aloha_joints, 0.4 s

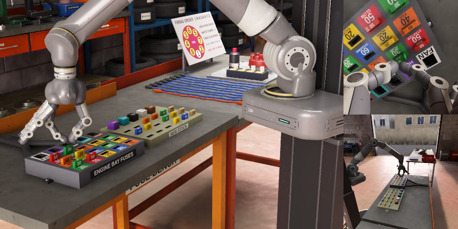R joints 27 41 -10 88 -6 58 -40, 580 -351 70, 5 -2 -100, 96 -27 5, 0, tips 0 -17 173, 30 123 158, 0 7 173, -30 119 162. Torso joints 773. Base. Camera 1146 989 563, -55 -78 -29, -82 58 -2
[0.474, 0.715, -0.178, 1.535, -0.097, 1.004, -0.706, 0.00, 0.000, -0.017, 0.173, 0.030, 0.123, 0.158, 0.000, 0.007, 0.173, -0.030, 0.119, 0.162, 0.773, 0.000, 0.000, 0.000]

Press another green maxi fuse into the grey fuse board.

[0.412, 0.723, -0.259, 1.536, -0.045, 1.009, -0.438, 0.12, 0.000, -0.022, 0.176, 0.030, 0.125, 0.157, 0.000, 0.020, 0.178, -0.030, 0.125, 0.157, 0.773, 0.000, 0.000, 0.000]
